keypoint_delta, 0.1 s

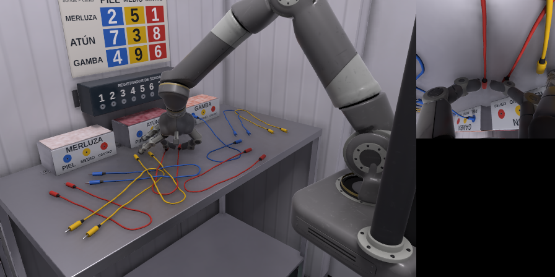R -112 466 1038, -5 89 45, -100 -5 0, 16, tips 0 -21 158, 30 124 157, 0 18 160, -30 122 159. Base. Camera 475, -1 39 92, 100 2 0

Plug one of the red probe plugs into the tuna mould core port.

R500500500494499499505500499t500505499i500500500m500496500r500502498 B500500500
